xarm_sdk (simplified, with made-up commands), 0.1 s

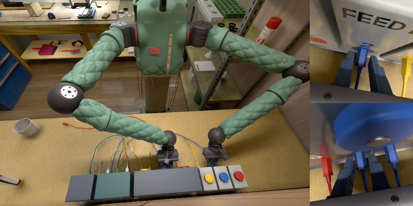R 783 7 1023, 57 0 -82, 1 -100 0, 25. L 778 270 1023, 57 0 -82, 1 -100 1, 25. Base. Camera 928 -90 1909, -57 4 -82, 5 100 2
right.set_servo_cartesian([782.7, 7.0, 1022.6, 179.8, -34.8, 0.8])
right.set_gripper_position(190)
left.set_servo_cartesian([778.0, 269.8, 1023.2, 179.6, -34.6, 1.0])
left.set_gripper_position(190)
base.move(0.0, 0.0, 0.0)

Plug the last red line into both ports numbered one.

right.set_servo_cartesian([781.1, 7.1, 1027.1, 179.9, -34.7, 0.6])
left.set_servo_cartesian([777.3, 269.9, 1027.5, 179.6, -34.5, 1.0])
left.set_gripper_position(229)
base.move(0.2, 0.0, 0.0)
